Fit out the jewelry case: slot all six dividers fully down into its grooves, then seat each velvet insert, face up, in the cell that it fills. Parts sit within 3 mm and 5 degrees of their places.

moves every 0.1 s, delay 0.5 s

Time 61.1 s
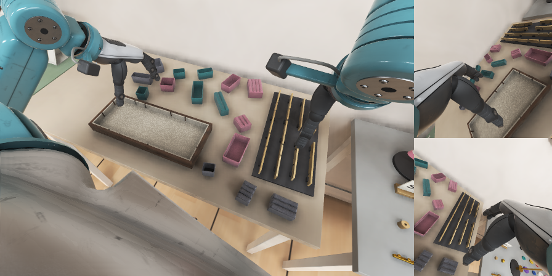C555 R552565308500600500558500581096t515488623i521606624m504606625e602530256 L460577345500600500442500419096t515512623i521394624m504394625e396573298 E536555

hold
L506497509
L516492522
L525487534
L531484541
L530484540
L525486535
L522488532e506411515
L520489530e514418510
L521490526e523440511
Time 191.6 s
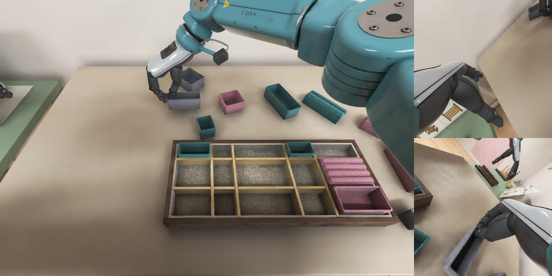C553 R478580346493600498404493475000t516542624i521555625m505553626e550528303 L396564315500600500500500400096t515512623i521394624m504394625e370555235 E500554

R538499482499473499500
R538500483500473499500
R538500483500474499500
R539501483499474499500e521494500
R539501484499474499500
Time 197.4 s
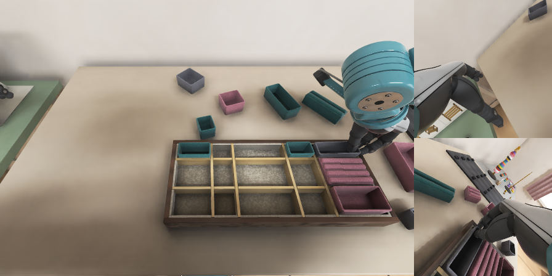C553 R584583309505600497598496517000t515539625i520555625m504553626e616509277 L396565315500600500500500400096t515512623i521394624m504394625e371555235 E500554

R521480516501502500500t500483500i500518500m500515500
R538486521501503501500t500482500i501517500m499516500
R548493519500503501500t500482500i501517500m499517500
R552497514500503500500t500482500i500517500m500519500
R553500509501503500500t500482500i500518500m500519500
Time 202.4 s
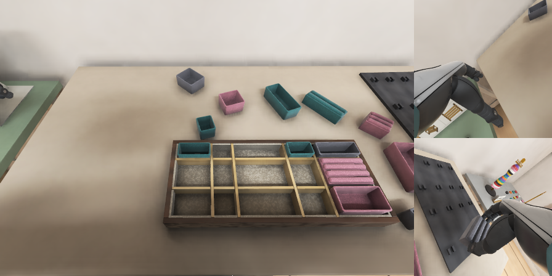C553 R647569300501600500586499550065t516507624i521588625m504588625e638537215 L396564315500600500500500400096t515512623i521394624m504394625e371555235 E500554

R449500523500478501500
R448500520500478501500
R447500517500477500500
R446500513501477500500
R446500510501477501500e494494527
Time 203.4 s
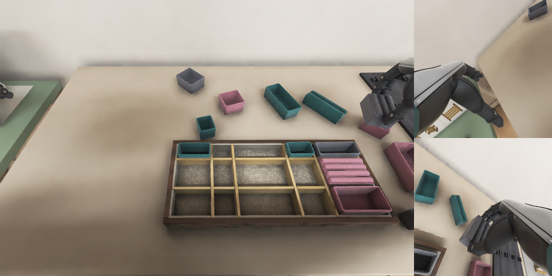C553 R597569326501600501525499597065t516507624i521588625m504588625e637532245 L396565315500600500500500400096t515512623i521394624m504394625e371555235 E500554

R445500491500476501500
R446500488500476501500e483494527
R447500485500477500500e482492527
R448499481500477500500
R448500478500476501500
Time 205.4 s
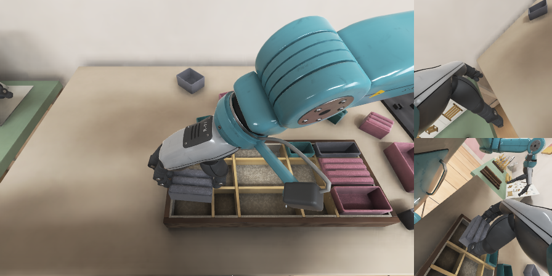C553 R497572282499600500400499504065t516507624i521588625m504588625e593522298 L396564315500600500500500400096t515512623i521394624m504394625e371555235 E500554

R502511503492499506500
R502512503494499505500
R501509501
R501506501
R502503502
R501504500505500497500
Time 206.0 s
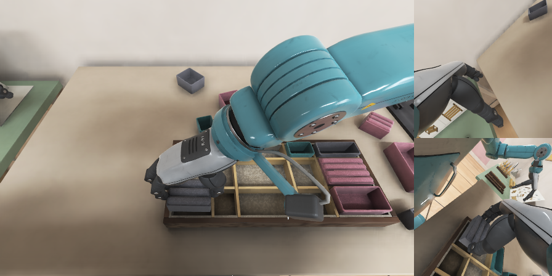C553 R496574280497600497400497499065t516507624i521588625m504588625e592526299 L396565315500600500500500400096t515512623i521394624m504394625e371555235 E500554

R498506497509500494500
R497509496508500494500i499492500m501492499
R498510497505500497500
R499509498502500499500
R499506499
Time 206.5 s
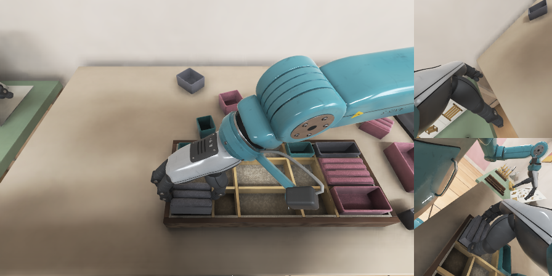C553 R497578281492599492400492498065t516507624i521588625m504588625e596532297 L396564315500600500500500400096t515512623i521394624m504394625e371555235 E500554

R500503500
hold
hold
R500502500t500511500i500495501m500495500
R500503500t500504500i500498500m500498500
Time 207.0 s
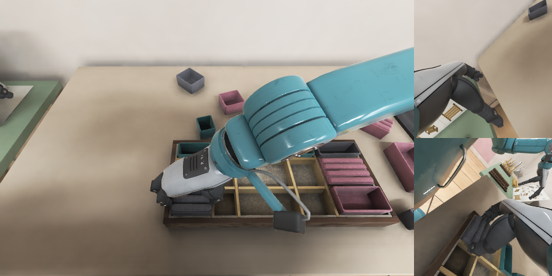C553 R496583280499600503400500498065t516507624i520588625m504587625e590530300 L396564315500600500500500400096t515512623i521394624m504394625e370555235 E500554

Rt500499500i500501500m500501500
R500502500t500499500i500502500m500502500
R500496500t500499500i500503500m500503500
R500489501t500499500i500504500m500504500
R499480504501502499500t500495500i500506500m500506500
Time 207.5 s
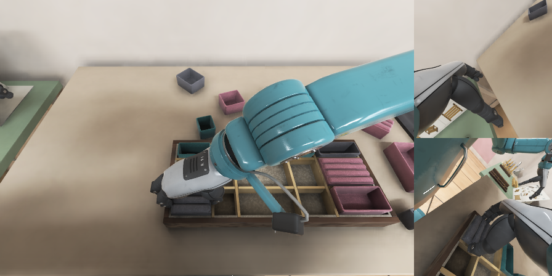C553 R496583280499600503400499498065t516507624i520587625m504587625e590531300 L396564315500600500500500400096t515512623i521394624m504394625e371555235 E500554

R500476510501504500500t500494500m500506500e502480497
R500480527501508501500m500504500
R501487541502511502500
R501494531502508501500i501501500
R500498512
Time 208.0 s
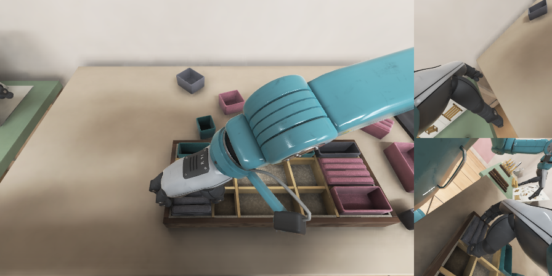C553 R496581280499600503400499498071t515504624i520590625m504590625e590530300 L396565315500600500500500400096t515512623i521394624m504394625e371555235 E500554

hold
R500500500
R500500503500501500500t500504500i500498500m500497500
R500500520501505501500t500509500i500492500m500492500
R500500538502509501500t500513500i500489500m500488500
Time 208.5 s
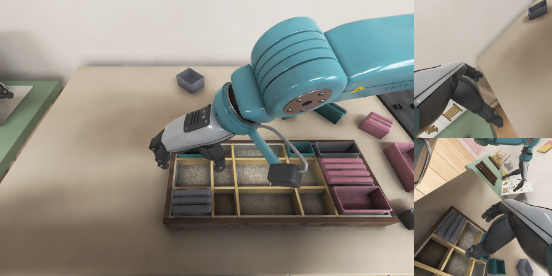C553 R496573293498600505401498511082t515498624i521595626m504595625e593524298 L396565315500600500500500400096t515512623i521394624m504394625e370555235 E500554

R500500548502511502500t500513500i500489500m500488500
R500500549503511502500t500512500i500489500m500488500e498501501
R500500548503512501500t500511500i500488500m500488500
R500500548503512501500t500509500i500488500m500488500
R500500549503512501500t500509500i500487500m500488500
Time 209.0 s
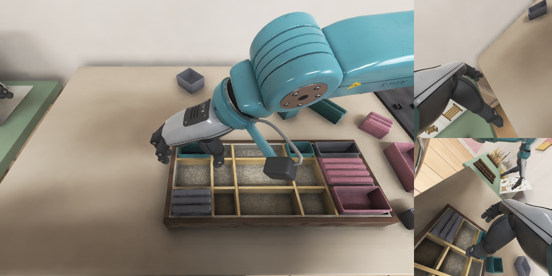C553 R496573295498600506401498512079t515500624i521594626m504594625e593525298 L396565315500600500500500400096t515512623i521394624m504394625e371555235 E500554

R500500549504512501500t500509500i500494500m500495500
R500500548504512501500t500503500i500495500m500496500
R500500548503512501500t500503500
R499500549503512500500i500496499
R499501548504512500500t500507498i500495498m500497499
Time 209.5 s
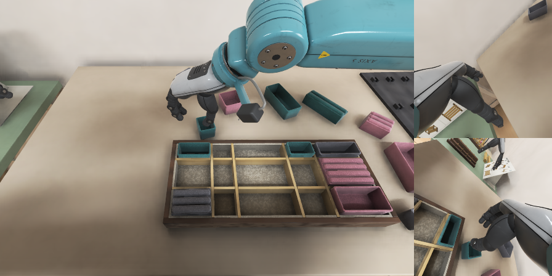C553 R496572322498599511406494534038t515520624i521573626m504572625e592526299 L396564315500600500500500400096t515512623i521394624m504394625e371555235 E500554

R499503547504512500500t500501500i500499500m500499500
R500505544504511500500i500502501m500501500
R500509534503509500500t500498501m500501500
R499512523503507500500
R499509511
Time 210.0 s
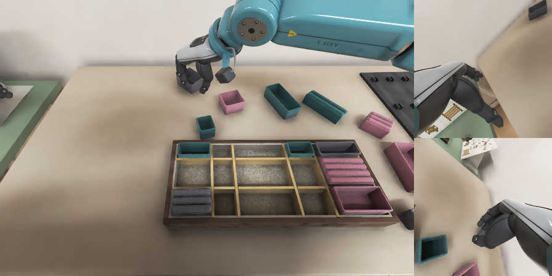C553 R496572348499599516416491553022t516527624i521564626m504565625e584527302 L396564315500600500500500400096t515512623i521394624m504394625e370555235 E500554

R500504503
hold
R500500500
R500502500t500504500i500496500m500498500
R500514500500501501500t500506500i500494500m500496500
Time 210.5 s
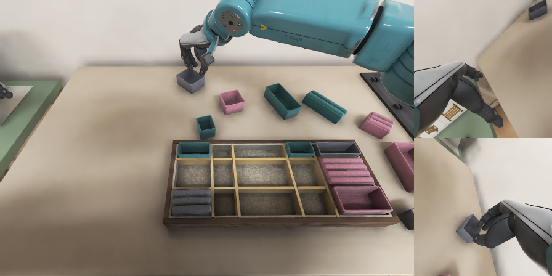C553 R496576368503598520427488567021t515529624i521564626m504564625e574530304 L396564315500600500500500400096t515512623i521394624m504394625e371555235 E500554

R500526499i500494500m500496500
R500526499t500505500i500494500m500495500
R500518499t500505500i500494500m500495500
R500508500t500505500i500493499m500495500
R499503500t500505500m500495500
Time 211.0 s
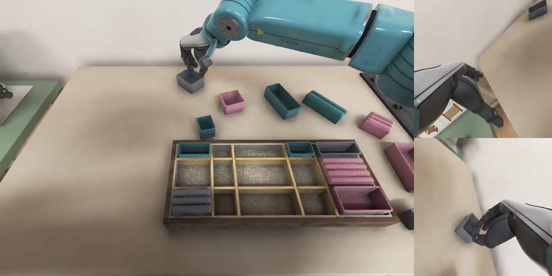C553 R496577369503598521427488567021t515529625i521564626m504564625e573531304 L396564315500600500500500400096t515512623i521394624m504394625e371555235 E500554

Rt499502500i500498500m500495500
Rt500500499m500495500
Rt501509497i499494498m500499499
R500499500t502517494i499489495m500498497
R500492500t502523492i498487494m500496497
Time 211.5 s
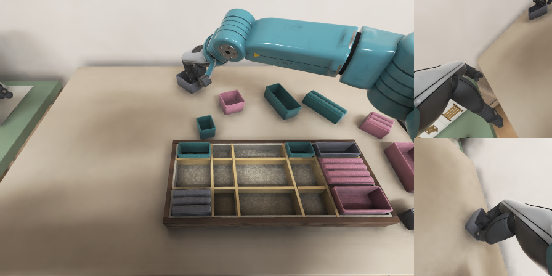C553 R496587369502598521428487568003t516537625i521554626m504557625e573536304 L396564315500600500500500400096t515512623i521394624m504394625e371555235 E500554

R501481499500498500500t502521492
R501467494500494500500t502519492m501494497
R502458486500489500500i500486494
R504464471500486500500e523479494
R506477458500486500500
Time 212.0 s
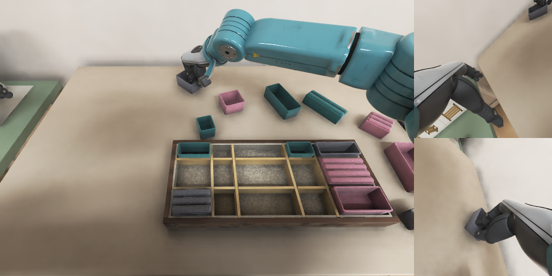C553 R495587369503598521428487568000t515539624i521552626m504554625e573536304 L396564315500600500500500400096t515512623i521394624m504394625e371555235 E500554

R506490450500486500500
R506497447499486500500
R506500446499486500500
R507501446499486500500
R506501445499486500500
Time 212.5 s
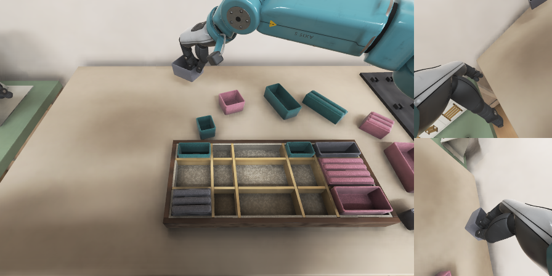C553 R496571363499598522419487557000t514541624i520552626m505554625e579528303 L396564315500600500500500400096t515512623i521394624m504394625e371555235 E500554

R506501446499486500500
R506501446499486499500e519497490
R506501446499485499500e515497491
R506502446499485500500e514499491
R506504448499486500500t504518493
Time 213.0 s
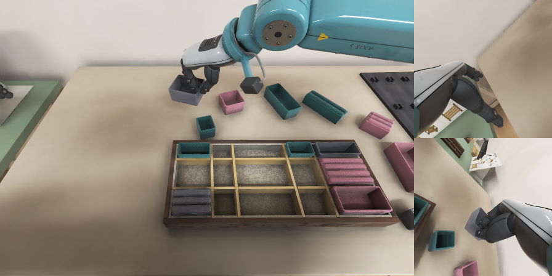C553 R499568335494597522407486535000t515541624i520552626m505554625e595526298 L396564315500600500500500400096t515512623i521394624m504394625e371555235 E500554

R505509459499489500500
R503513472499491500500
R501510486
R500504495
R500501499
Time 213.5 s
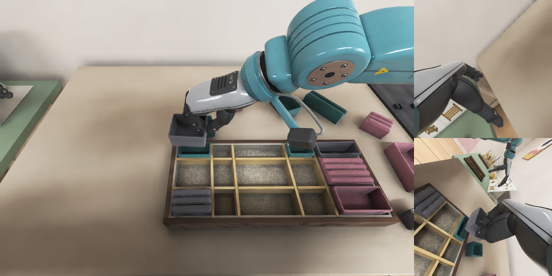C553 R503569307489597520401487510000t515541624i520552626m505554625e604526292 L396564315500600500500500400096t515512623i521394624m504394625e371555235 E500554

hold
R500502501
R500508500499502502500
R501515499499505504500
R501518499
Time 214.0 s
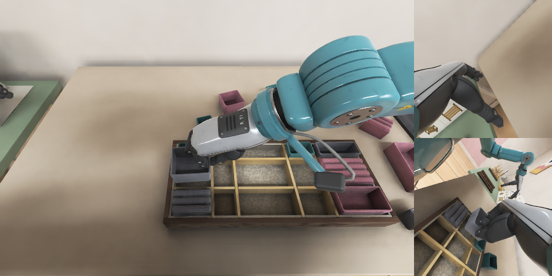C553 R504573294487598518401487498000t515541624i520552626m505554625e606528291 L396565315500600500500500400096t515512623i521394624m504394625e371555235 E500554

R500517500
R500515500
R500513500
hold
R500502500
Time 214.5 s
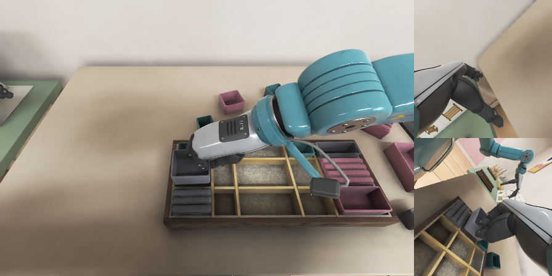C553 R504575294485597517401485500000t515541624i520552626m505554625e608532291 L396565315500600500500500400096t515512623i521394624m504394625e371555235 E500554

hold
hold
R500502500t502514495i500489495m500495498 L506485500503500500500
Rt501505499i500496499m500498500 L515472500507500500500
Rt500499500i500501500m500501500 L528470500510500500500
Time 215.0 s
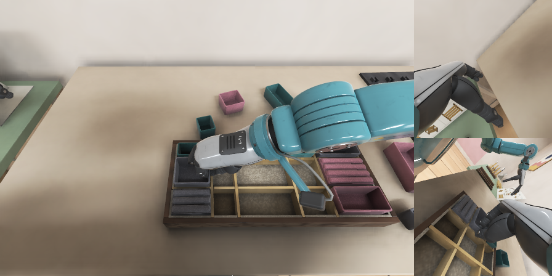C553 R504583294484597517401483502000t515541624i520552626m505554625e608537290 L396564315500600500500500400096t515512623i521394624m504394625e370555235 E500554

R500501501t500499500i499501500 L536475500511500500500
R501496501t500498499i499501499m500502499 L528467500511500500500
R501488500t500497500i499502500m500502500 L515454499511500499500
R499475500t500494500i500507500m500506500e501481500 L507447498512500499500
R499467500t500489500i500512499m500511500e499474500 L506446498512500499500
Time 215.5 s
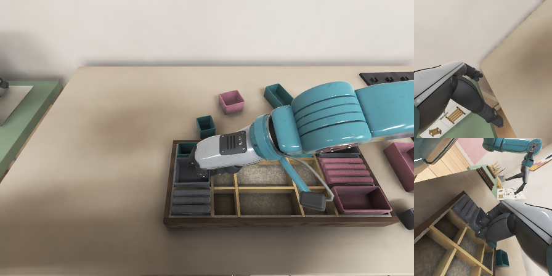C553 R504583294484597517401483502000t515540624i521553626m505555626e608537290 L401557315500600507500507400096t515512623i521394624m504394625e370552236 E500554

R499466500i501510499m500508500 L506447499511501500500
R500470500i501506500 L506447499511500500500
R500482500 L506447499512500500500
R500494500 L508449499512500499500
L517459499512501499500
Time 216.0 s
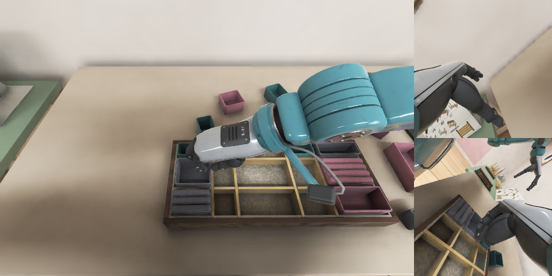C553 R504576294484597517401483502010t515535624i520559626m505560625e608533290 L411535315500596527500527404096t515512623i521394624m504394625e368537236 E500554

R500500500 L527471500511500500500
L531486500509500500500
L529496500507500500500
L517501501
L506501501502501500500
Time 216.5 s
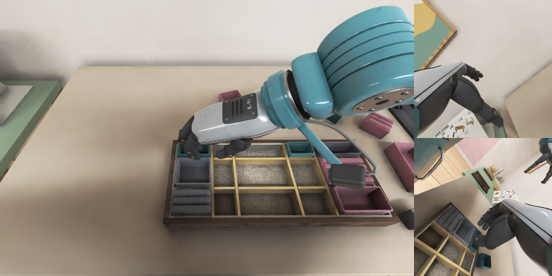C553 R504566294484597517401484502024t515527624i521567625m505566625e608525290 L415507315500589546500546411096t515512623i521394624m504394625e369517230 E500554

L500500500
hold
hold
B494506500
B484518500
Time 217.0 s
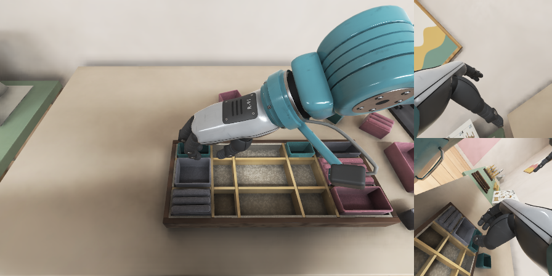C553 R504566294484597517401484502025t515527624i521567625m505566625e608525290 L427502316499582557500557418096t515512623i521394624m504394625e374504227 E500554

B475530501
B469538501
B466540501
B469537500
B476529500
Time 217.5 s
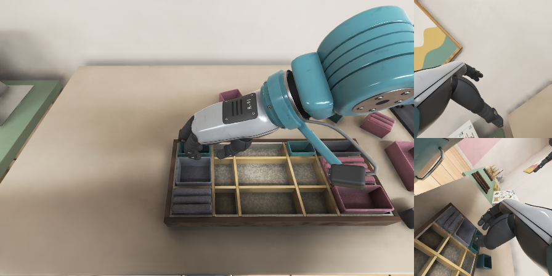C553 R504566294484597517401483502025t515527624i521567625m505566625e607524289 L428502316500582557499557418096t515512623i521394624m504394625e373505226 E500554

B485518500
hold
hold
hold
hold
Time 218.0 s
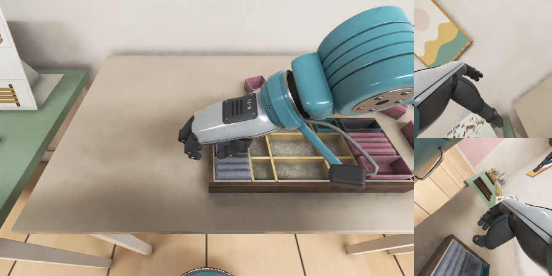C553 R504566294484597517401484502025t515527624i521567625m505566625e610525291 L428502316500582558500558418096t515512623i521394624m504394625e375505229 E500554

hold
hold
hold
E494500
E474500
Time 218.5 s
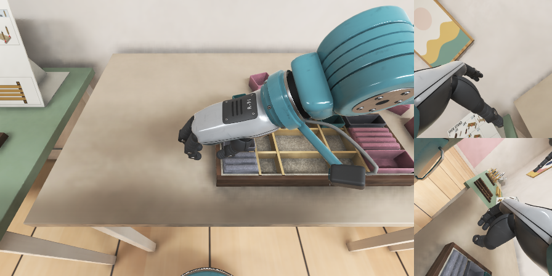C553 R504566294484597517401483502025t515527624i521567625m505566625e608525289 L428502316500582557499557418096t515512623i521394624m504394625e373505226 E500554

E446500
E425500
E422500
E442500
hold
hold
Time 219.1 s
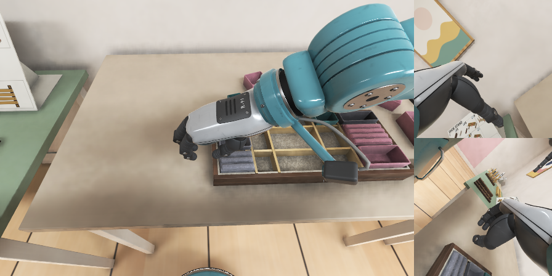C553 R501566294483597516401484496025t515527624i521567625m505566625e604525296 L423502311497582557504557418096t515512623i521394624m504394625e374505219 E497554

hold
hold
hold
hold
R509500514500508499500t500498501i500501500m500502500
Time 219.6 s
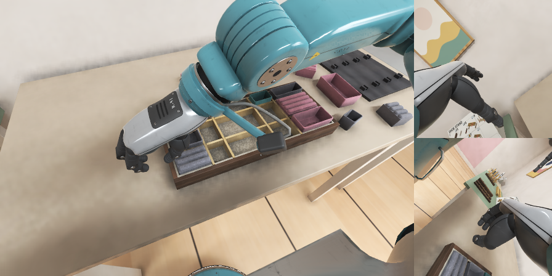C553 R482566290479597510408484466025t515527624i521567625m505566625e580525324 L403502282479582553529557424096t515512623i521394624m504394625e385505180 E479554

R518500528499516499500t500493501i500507500m500508500
R525500538499521499500t501487500i500512500m500513500
R528500542498522498500t501484500i500516500m500516500
R530500544498523498500t500485500i500515500m500514500
R531500543498524498500t500490500
R532500543499524498500e528500483
R533500543499524498500e525500483
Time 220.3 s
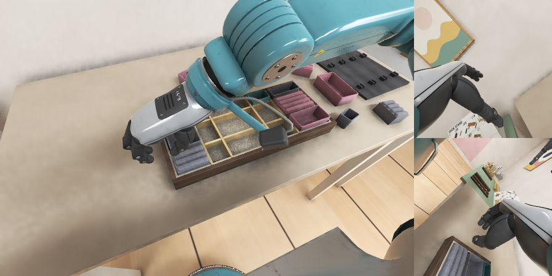C553 R485566296481597512404484476029t515525625i521569625m504569625e585525323 L402502281479582553530557424096t515512623i521394624m504394625e385505179 E478554

R534499542498524499500e522501483
R534500541498523499500
R534500541498523499500
R535500540498523499500
R536500539498523499500
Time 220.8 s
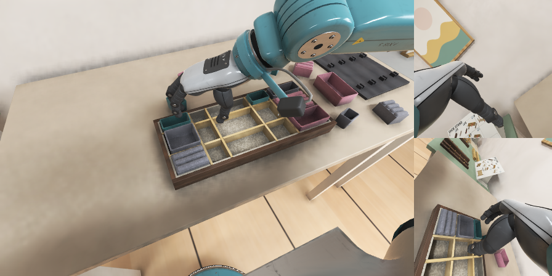C553 R501566318489598515402487518067t515506625i521588626m504587625e602527315 L402502281479582553530557424096t515512623i521394624m504394625e385505179 E478554

R537500539498523499500
R538500539498523500500
R538500538498523500500
R539500537499523500500
R540500536499523500500e502498497
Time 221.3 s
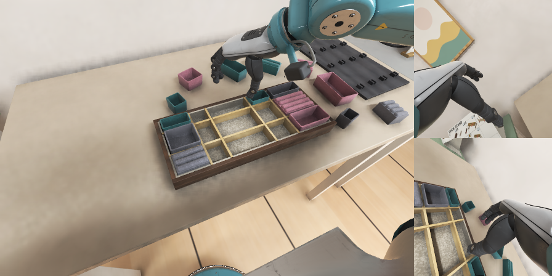C553 R520566340497599513419490557068t515506625i521588626m504588625e613528307 L402502281479582553530557424096t515512623i521394624m504394625e385505179 E478554

R540500536498523500500e502497498
R540499535498523500500
R541500535499523501500
R542500534499523501500
R543500533499523501500
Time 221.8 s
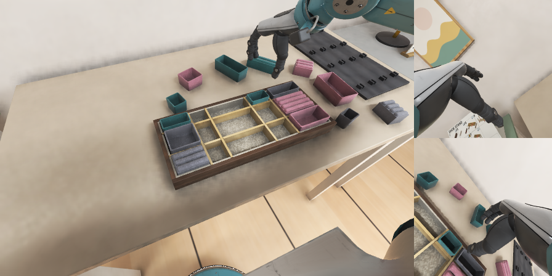C553 R540566360501600509450493586068t515506625i521588626m504588625e617530303 L402502281479582553530557424096t515512623i521394624m504394625e385505179 E478554

R542502532499523501500
R540511529499523501500
R536520525499522501500
R525526515500519501500
R513527505500514501500
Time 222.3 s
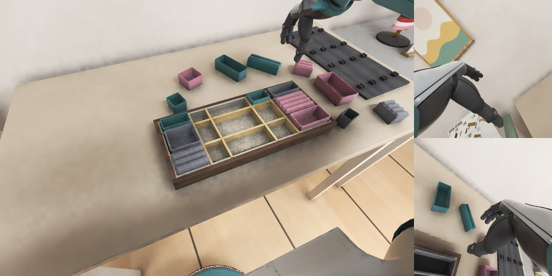C553 R562566379502600504490496599068t515506625i521588626m504588625e616529303 L402501281479582553530557424096t515512623i521394624m504394625e385505179 E478554

R505518500500508500500
hold
hold
hold
hold
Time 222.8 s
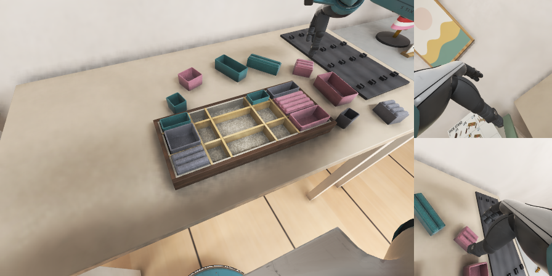C553 R582573392501600501530499596068t515506625i521588626m504588625e613531306 L402501281478582553530557424096t515512623i521394624m504394625e385505179 E478554

R499514500t500503500i500498500m500497500
R499526500t500505500i500496500m500495500e500503500
R500526499i500496500
R500517500501500501500t500504500i500496500m500495500
R500509499t500504500i500495500m500495500
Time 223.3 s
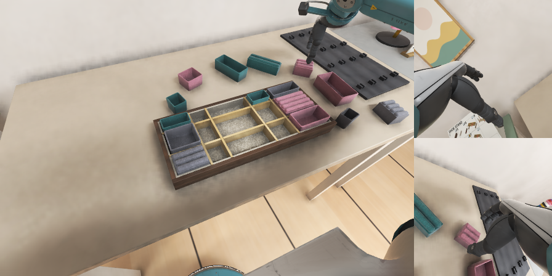C553 R583577392501600501536499593068t515506625i521588626m504588625e613532307 L402501281478582553530557424096t515512623i521394624m504394625e385505179 E478554

Rt500504500i500495500m500495500
Rt500504500i500495500m500495500
Rt500504500i500495500m500495500
Rt500504500i500495500m500495500
Rt500504500i500495500m500495500
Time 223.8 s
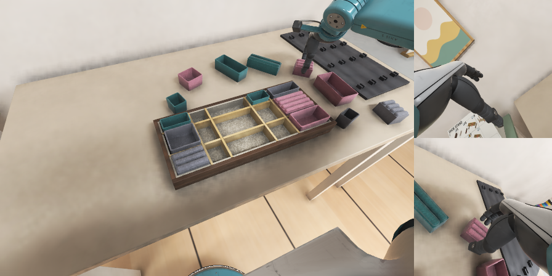C553 R583587392500600501536499593057t515511625i521583626m505582625e613533307 L402502281478582553530557424096t515512623i521394624m504394625e385505179 E478554

Rt500499500i500494500m499500500
R500499500t500501500i500499500m500499500
R500492501t500507499i500497499m500498499
R500483500500502500500t500513498i500495499m500496499
R499474498500511500500t501515498i500492499m500495499
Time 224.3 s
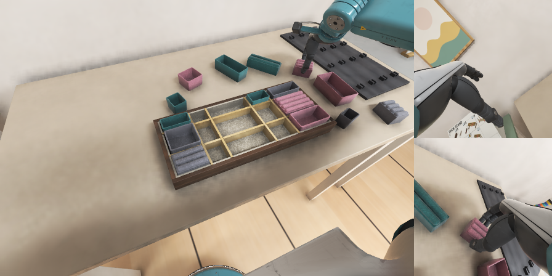C553 R583587392500600501536499593044t516516625i521576626m505575626e613534306 L402502281478582553530557424096t515512623i521394624m504394625e385505179 E478554

R497470495500521500500
R494470491500525499500t501514498i499491499m500494499
R492474485499526499500i499491498
R489481479499526500500m500494498
R486488474500526500500
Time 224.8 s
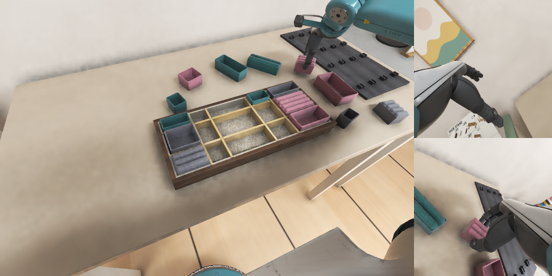C553 R583584392500600501537499593042t515516624i521574625m504574625e613533306 L402502281478582553530557424096t515512623i521394624m504394625e385505179 E478554

R485495471500526500500
R485499470499526500500e487495509
R484501470499526500500e487490508
R483500471499526500500e485478507
R484500470499526500500e483470506
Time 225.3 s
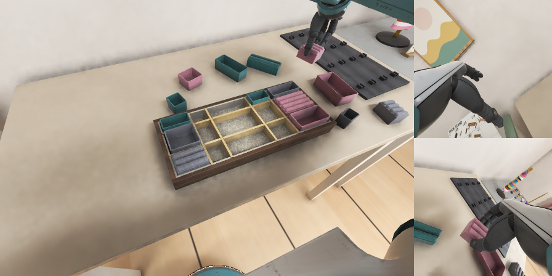C553 R579570386500600501572499569041t515517624i521573626m504573626e607529311 L402502281478582553530557424096t515512623i521394624m504394625e385505179 E478554

R485500470499526500500e483467503 Le500500500
R486500470499527500500e482472502
R486500470499527500500e484478502
R485500470499526500500e484481502
R485500469499526500500e488486501
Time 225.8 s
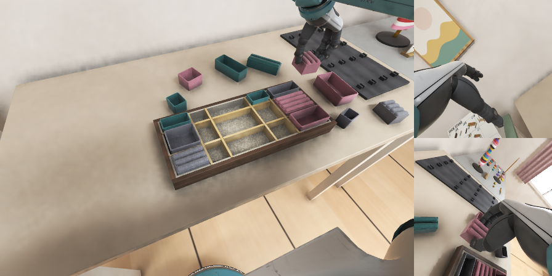C553 R571569371500600501596499529041t516517624i521573625m504573625e601524315 L402502281478582553530557424096t515512623i521394624m504394625e385505179 E478554

R485501470499527500500e490490501
R485501470499527500500e493492500
R484500470499526500500e495494500
R484500470499526501500e498498500
R485501470499526501500e501497498
